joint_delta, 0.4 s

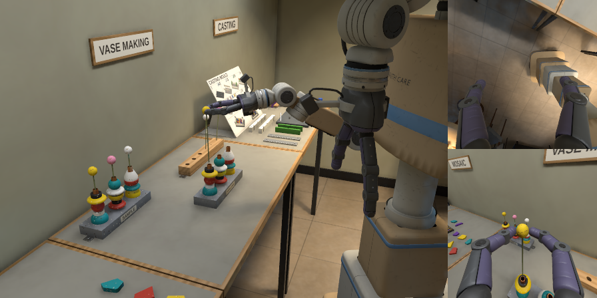R joints 6 -5 0 119 -7 -45 91, 547 -231 313, 98 10 -16, 10 -99 -4, 19, tips 0 -18 145, 0 18 146. L joints -16 146 18 119 -51 41 -118, 323 369 371, 0 0 -100, 0 -100 0, 126, tips 0 75 146, 0 -74 147. Torso joints 613. Base. Camera 533 889 640, -3 -93 -38, -100 3 -1

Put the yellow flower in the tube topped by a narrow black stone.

R477501503453499562497486t500503499i500497499 L500500500500500500500500 B500500500
